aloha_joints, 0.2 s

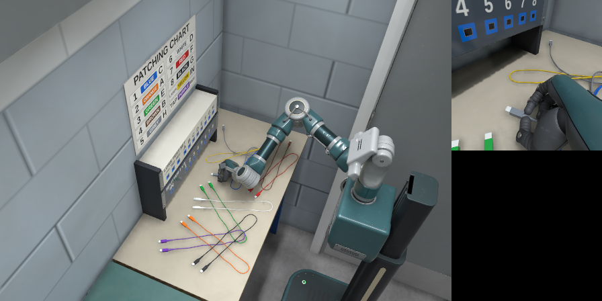R joints 102 29 -121 108 -134 89 -12, 605 -119 -3, 53 11 -84, 34 -94 9, 0, tips 18 36 106, 19 55 108, 7 43 67, -9 40 60, -21 39 54. Torso joints 540. Base. Camera 166 935 1345, 25 -65 -72, -92 -40 4
[1.775, 0.512, -2.120, 1.885, -2.346, 1.553, -0.216, 0.00, 0.018, 0.036, 0.106, 0.019, 0.055, 0.108, 0.007, 0.043, 0.067, -0.009, 0.040, 0.060, -0.021, 0.039, 0.054, 0.540, 0.000, 0.000, 0.000]

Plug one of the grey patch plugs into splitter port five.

[1.774, 0.511, -2.121, 1.884, -2.347, 1.553, -0.215, 0.00, 0.018, 0.037, 0.106, 0.020, 0.054, 0.108, 0.007, 0.043, 0.068, -0.010, 0.040, 0.060, -0.021, 0.040, 0.054, 0.540, 0.000, 0.000, 0.000]
